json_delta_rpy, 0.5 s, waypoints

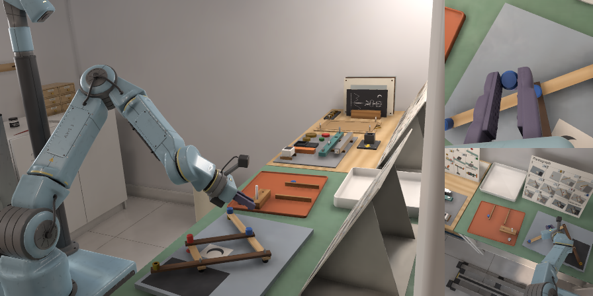R 476 322 115, 66 42 -62, 54 -84 -1, 17. Base. Camera 883 -579 559, -44 85 -28, 89 44 -7

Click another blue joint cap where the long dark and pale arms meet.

{"arm": {"position": {"x": 36.2, "y": -97.6, "z": -27.4}, "rotation": {"roll": -0.4, "pitch": -0.2, "yaw": 0.0}, "grip": 0.14}, "base": {"forward": 0.0, "left": 0.1, "turn_left": 0.0}}
